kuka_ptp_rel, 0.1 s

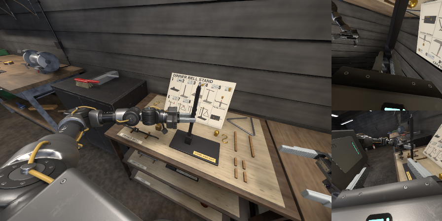R joints 32 48 0 124 -66 43 -106, 393 -197 1050, -11 99 -7, 99 11 -4, 110. L joints 58 55 -73 119 -1 7 -110, 532 103 988, 38 -93 2, 93 38 0, 20. Torso joints 630. Base. Head 27 38. Camera 127 39 1339, 70 36 -62, 45 -89 0

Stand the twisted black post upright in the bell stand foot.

L: PTP_REL {A1 -0.64, A2 -0.17, A3 -0.17, A4 -0.40, A5 0.33, A6 0.34, A7 -0.69}
L: GRIP(0.4)
